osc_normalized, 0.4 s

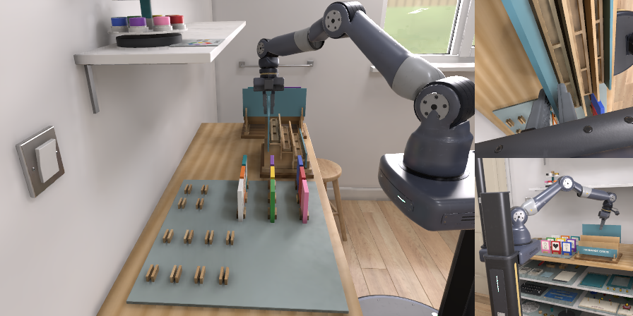R 429 -468 203, 2 26 -96, -99 13 1, 13. Base. Camera 595 812 581, -3 -91 -40, -100 5 -2

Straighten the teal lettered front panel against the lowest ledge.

[-0.008, 0.009, 0.290, 0.000, 0.000, 0.000, 0.76, 0.000, 0.000, 0.000]
